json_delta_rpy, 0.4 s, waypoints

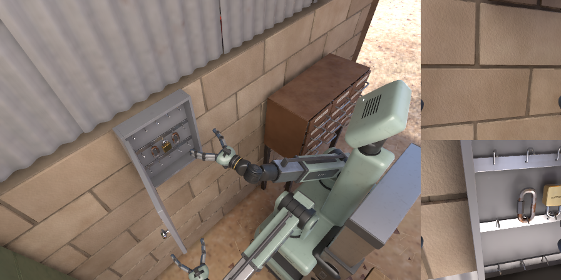R 452 317 1205, 98 17 13, -17 99 0, 126, tips 0 -75 145, 12 74 146, -12 74 146. L 289 616 821, 97 -23 10, -23 -97 -1, 126, tips 0 75 145, 12 -74 147, -12 -74 147. Camera -136 675 1992, 55 -36 -75, -65 -75 -11

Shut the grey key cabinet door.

{"right": {"position": {"x": 23.9, "y": -103.0, "z": 11.2}, "rotation": {"roll": -0.3, "pitch": 1.3, "yaw": -4.1}, "thumb": {"thumb_x": 0.0, "thumb_y": 0.3, "thumb_z": 0.5}, "index": {"index_x": 0.0, "index_y": 0.2, "index_z": -0.2}, "middle": {"middle_x": 0.0, "middle_y": 0.1, "middle_z": 0.0}}, "left": {"position": {"x": 10.9, "y": 65.5, "z": 86.4}, "rotation": {"roll": -15.3, "pitch": -7.5, "yaw": -9.2}}}
